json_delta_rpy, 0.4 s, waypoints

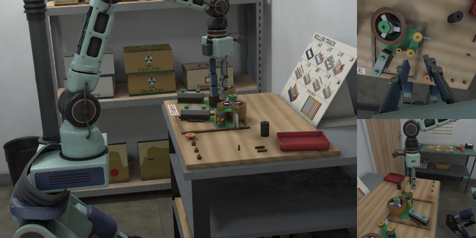R 480 127 151, 0 0 -100, 42 -91 0, 38. Base. Camera 160 -1558 614, 10 95 -31, 99 -12 -5

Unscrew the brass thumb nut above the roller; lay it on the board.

{"arm": {"position": {"x": 3.2, "y": 9.7, "z": -8.0}, "rotation": {"roll": 0.1, "pitch": 0.1, "yaw": -9.9}}}
